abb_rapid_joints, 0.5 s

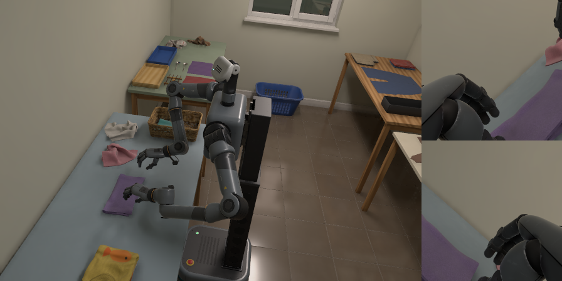R joints 77 33 -124 119 -14 -86 131, 450 40 902, 49 12 -86, 84 22 50, 27, tips 17 25 123, 25 69 124, 6 69 124, -15 69 121. L joints -38 60 -7 118 -80 -4 127, 427 281 902, 49 -13 -86, -83 22 -51, 27, tips 17 -25 123, 25 -68 125, 6 -69 125, -15 -69 121. Torso joints 711. Base. Camera -18 1423 2098, 7 -82 -57, -98 -15 9
T_ROB_R: MoveAbsJ [76.7,33.2,-123.6,118.7,-14.2,-85.8,131.3], vmax, fine, tool0;
T_ROB_R: g_MoveTo 27.3;
T_ROB_R: Set_thumb [17.0,24.8,123.4];
T_ROB_R: Set_index [25.5,68.6,124.5];
T_ROB_R: Set_middle [5.6,68.5,124.2];
T_ROB_R: Set_ring [-14.5,68.9,121.1];
T_ROB_L: MoveAbsJ [-37.5,59.7,-7.4,118.0,-79.9,-4.4,127.4], vmax, fine, tool0;
T_ROB_L: g_MoveTo 27.2;
T_ROB_L: Set_thumb [16.8,-25.0,123.3];
T_ROB_L: Set_index [25.5,-68.5,124.8];
T_ROB_L: Set_middle [5.6,-68.8,124.6];
T_ROB_L: Set_ring [-14.6,-69.0,120.7];
Set_torso [711.2];
Set_base [0.0,0.0,0.0];

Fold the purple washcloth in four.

T_ROB_R: MoveAbsJ [80.3,36.7,-123.8,119.6,-14.0,-76.8,128.9], vmax, fine, tool0;
T_ROB_R: g_MoveTo 41.7;
T_ROB_R: Set_thumb [17.0,17.8,123.4];
T_ROB_R: Set_index [26.5,75.6,124.5];
T_ROB_R: Set_middle [5.6,76.5,124.2];
T_ROB_R: Set_ring [-15.5,75.9,121.2];
T_ROB_L: MoveAbsJ [-36.7,61.3,-4.6,117.8,-79.2,3.0,126.6], vmax, fine, tool0;
T_ROB_L: g_MoveTo 42.2;
T_ROB_L: Set_thumb [16.8,-17.0,123.3];
T_ROB_L: Set_index [26.5,-75.5,124.8];
T_ROB_L: Set_middle [5.6,-75.8,124.6];
T_ROB_L: Set_ring [-15.6,-76.0,120.7];
Set_base [-0.1,0.0,0.0];
